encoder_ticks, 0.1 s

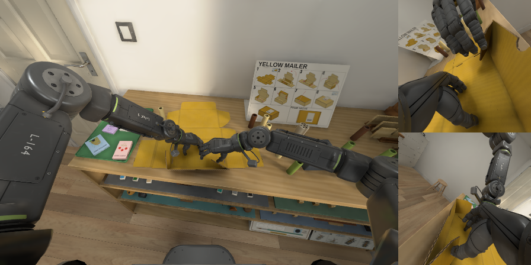R joints 58 49 -80 108 104 -36 -47, 436 -45 78, 3 32 -95, 9 94 32, 54, tips 12 7 105, 18 73 106, 3 73 105, -10 74 102, -23 75 92. L joints 102 15 -146 91 -19 2 123, 514 27 15, 1 0 -100, -42 91 -1, 56, tips 11 -5 105, 17 -73 106, 4 -74 105, -10 -74 102, -23 -74 92. Torso joints 764. Base. Head 0 49. Camera 130 -2 581, 66 0 -75, 0 -100 0
2713,2610,1138,3282,3226,1635,1514,54,12,7,105,18,73,106,3,73,105,-10,74,102,-23,75,92,3210,2220,391,3087,1831,2073,3449,56,11,-5,105,17,-73,106,4,-74,105,-10,-74,102,-23,-74,92,764,0,0,2048,2047,2602

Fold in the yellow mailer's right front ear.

2720,2608,1109,3315,3162,1652,1585,53,13,8,105,18,73,106,3,74,105,-10,74,102,-23,75,91,3191,2224,396,3078,1825,2076,3442,41,16,-7,105,18,-72,105,5,-69,105,-10,-74,102,-23,-75,92,763,0,0,2048,2046,2600
